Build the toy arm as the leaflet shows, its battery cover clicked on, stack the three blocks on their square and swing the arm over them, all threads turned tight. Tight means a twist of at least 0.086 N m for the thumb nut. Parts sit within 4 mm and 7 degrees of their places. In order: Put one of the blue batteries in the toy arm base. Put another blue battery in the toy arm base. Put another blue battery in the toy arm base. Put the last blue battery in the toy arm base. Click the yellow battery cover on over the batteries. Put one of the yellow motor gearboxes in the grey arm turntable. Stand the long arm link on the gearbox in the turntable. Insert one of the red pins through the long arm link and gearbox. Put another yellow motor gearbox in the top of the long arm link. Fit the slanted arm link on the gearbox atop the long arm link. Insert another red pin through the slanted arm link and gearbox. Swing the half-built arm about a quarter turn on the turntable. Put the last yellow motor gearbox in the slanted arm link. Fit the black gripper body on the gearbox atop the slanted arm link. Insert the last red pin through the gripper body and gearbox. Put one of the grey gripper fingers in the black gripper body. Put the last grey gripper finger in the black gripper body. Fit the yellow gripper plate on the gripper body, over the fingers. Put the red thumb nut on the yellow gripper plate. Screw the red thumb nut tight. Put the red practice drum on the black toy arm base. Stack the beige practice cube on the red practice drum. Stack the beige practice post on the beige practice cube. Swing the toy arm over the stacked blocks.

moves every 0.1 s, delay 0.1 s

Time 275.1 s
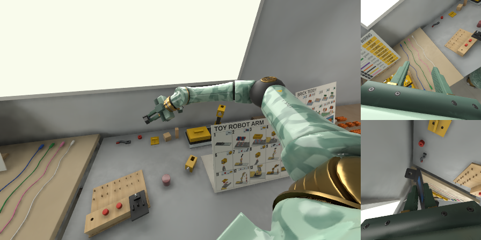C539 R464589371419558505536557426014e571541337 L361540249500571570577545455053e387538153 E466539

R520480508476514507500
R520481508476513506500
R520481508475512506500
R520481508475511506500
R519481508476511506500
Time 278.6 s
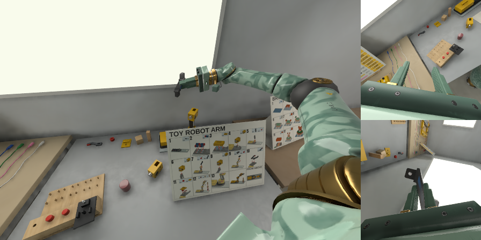C539 R503554387403523498480411460014e595538327 L361540249500571570577545455053e387538153 E466539

B484465504
B486470503
B489476502
B492482502
B495489501
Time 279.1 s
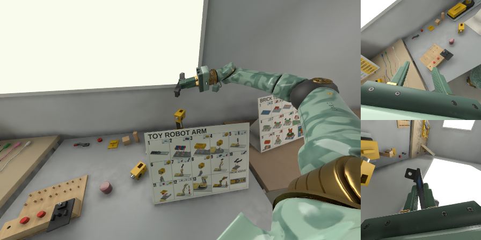C539 R503554387403523498480411460014e595538327 L361540249499571570577545455053e386538153 E466539

hold
hold
R499502499
R501514500
R502528501
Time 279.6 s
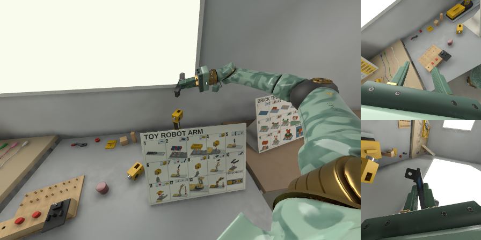C539 R503554387403523498480411459014e595538327 L361540249500571570577545455053e387538153 E466539

R500538501
R499543501
R500536501
R501525501
R501513500500501500500
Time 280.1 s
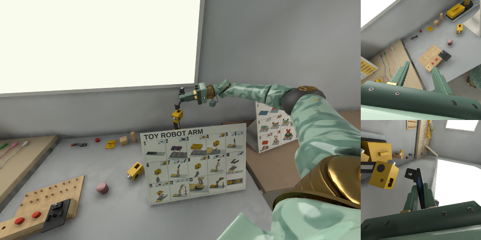C539 R503573388403523498480411459014e593545328 L361540249500571570577545455053e387538153 E466539

hold
hold
hold
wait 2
R501499500
hold
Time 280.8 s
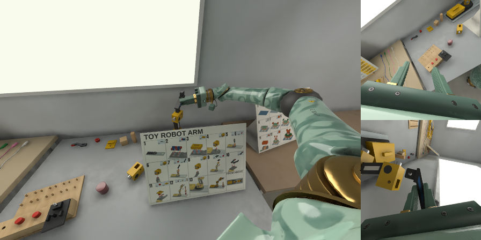C539 R503577388403523499479411460014e593546328 L361540249500571570577545455053e387538153 E466539

R501499500
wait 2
R501501510500501501500
R502504520501502501500
R501508520501502500500
R501509515500502500500
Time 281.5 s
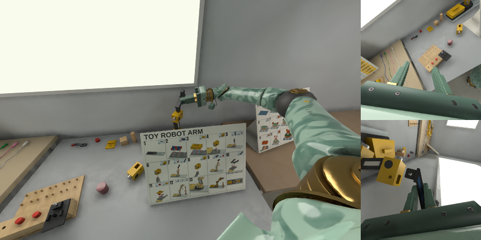C539 R503578393403522500480411459014e589547330 L361540249500571570577545455053e387538153 E466539

R501509508
R500509502
R500508500
R501507499
R501507499
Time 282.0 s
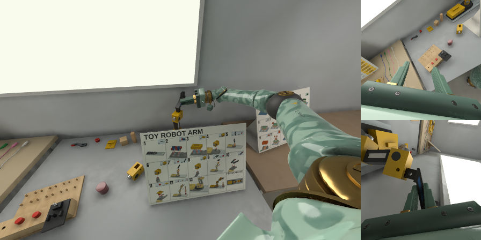C539 R503582397402521502480411459014e585550332 L361540249500571570577545455053e387538153 E466539

R500507499
R500507499500500497500
R500507499
hold
R500506499
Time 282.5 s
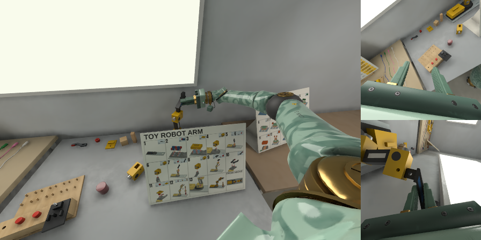C539 R504582397402520503481411460014e585551332 L361540249500571570577545455053e387538153 E466539

R500500499
R500495499
R500494499
hold
hold
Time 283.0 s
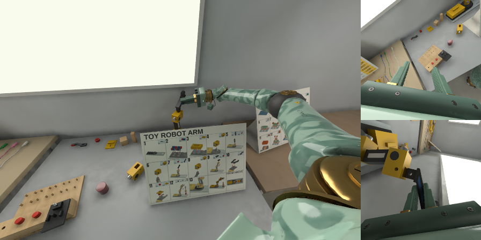C539 R504581397403523502478411460014e586549332 L361540249500571570577545455053e387538153 E466539

R500499500
R500498499
R499494492500499500500
R499490484500498500500
R500490480500497500500
R500493481
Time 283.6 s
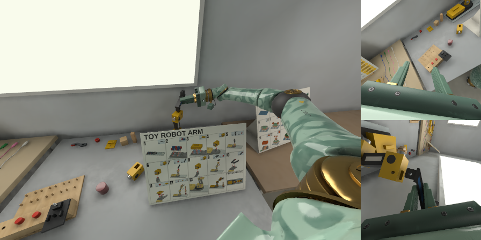C539 R503578393403523501479411459014e589548330 L361540249500571570577545455053e387538153 E466539

R500497488
R500499496499499500500
hold
hold
R501501510501502500500
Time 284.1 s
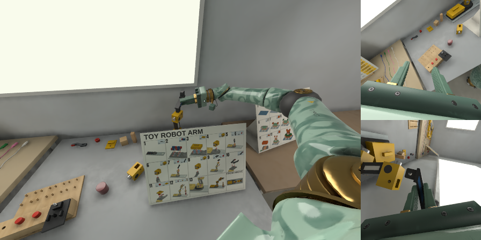C539 R503577388403523498480411460014e592547329 L361540249500571570577545455053e387538153 E466539

R502503520501503500500
R502507520501503500500
R502509516501503500500
R501509509
R501509502
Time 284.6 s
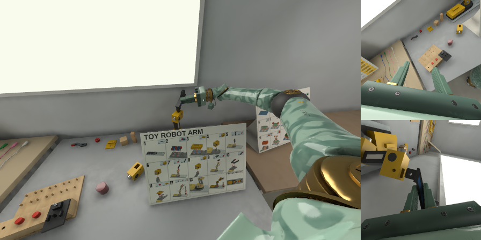C539 R504580396403523503478411459014e587549331 L361540249500571570577545455053e387538153 E466539

R500508499
R500507499
R500504500
hold
hold
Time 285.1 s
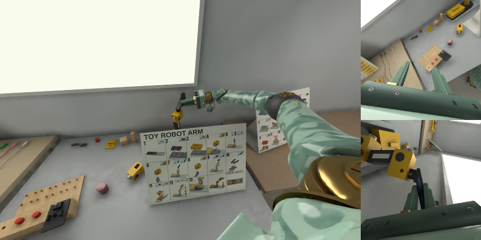C539 R504584397403523503478411459014e585551332 L361540249500571570577545455053e387538153 E466539

R501505499
R501510499
R500511500
R500509500
R500506499
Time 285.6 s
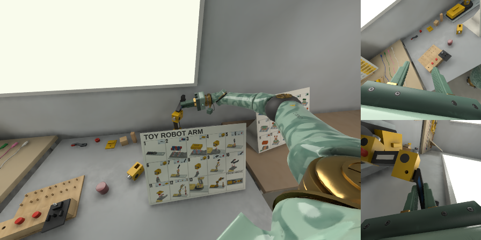C539 R504587397403523503478411459014e584552332 L361540249500571570577545455053e387538153 E466539

hold
hold
hold
R500503501500500499513
hold
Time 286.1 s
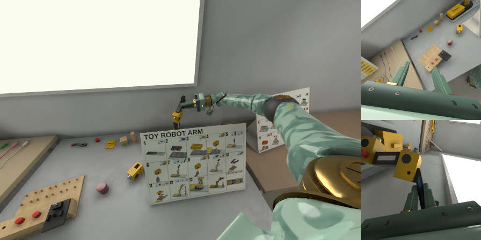C539 R504588397402522503479411460014e584553332 L361540249500571570577545455053e387538153 E466539

hold
hold
hold
hold
E502501
E518504
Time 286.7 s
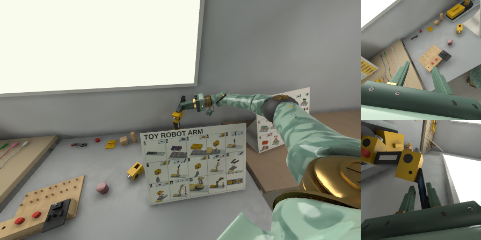C539 R504589397403523503478411460027e584553332 L361540249500571570577545455053e387538153 E466539

E548509
E581515
E604520
E609521
E596519
